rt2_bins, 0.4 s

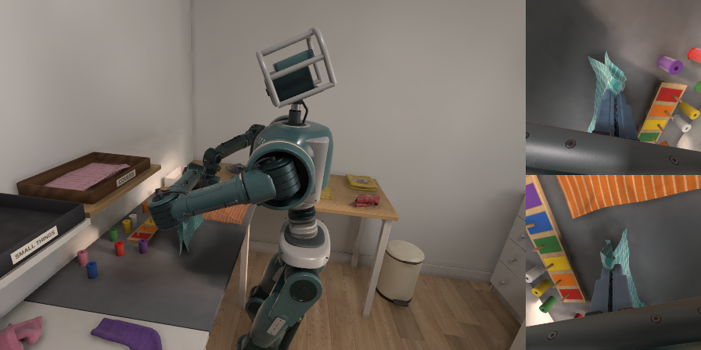R 412 -242 151, 25 1 -97, -97 0 -25, 2. L 413 -42 149, 24 0 -97, 97 0 24, 2. Base. Camera 19 927 732, 10 -93 -35, -99 -13 6

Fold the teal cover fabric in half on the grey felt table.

0 160 131 146 129 94 128 252 158 130 145 128 92 128 254 128 128 128
